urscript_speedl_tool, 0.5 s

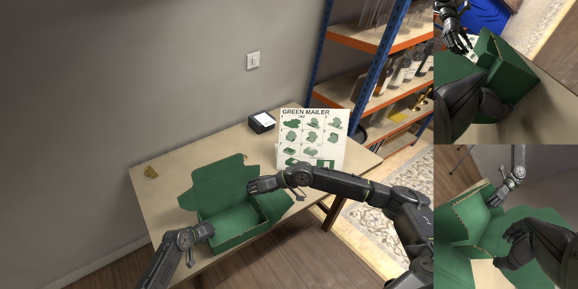R 101 767 537, -34 85 41, -92 -21 -33, 39, tips 13 13 104, 18 65 105, 3 65 105, -10 65 102, -24 67 91. L -106 875 411, -8 96 27, -87 7 -49, 6, tips 11 -31 104, 18 -48 105, 3 -51 105, -11 -52 102, -23 -55 92. Base. Camera 1672, -5 68 73, 100 8 0

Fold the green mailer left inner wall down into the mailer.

speedl(in_tool([0.001, 0.000, -0.001, 0.00, 0.00, 0.00]), a=5) # right
rq_move(130) # right
set_thumb([0.000, 0.000, 0.000]) # right
set_index([0.000, 0.000, 0.000]) # right
set_middle([0.000, 0.000, 0.000]) # right
set_ring([0.000, 0.000, 0.000]) # right
set_little([0.000, 0.000, 0.000]) # right
speedl(in_tool([0.009, 0.000, 0.021, 0.00, 0.00, 0.00]), a=5) # left
rq_move(255) # left
set_thumb([0.000, 0.007, 0.002]) # left
set_index([0.000, -0.003, 0.002]) # left
set_middle([0.000, 0.000, -0.001]) # left
set_ring([0.000, 0.000, 0.000]) # left
set_little([0.000, 0.000, 0.000]) # left
set_base([0.000, 0.000, 0.000])
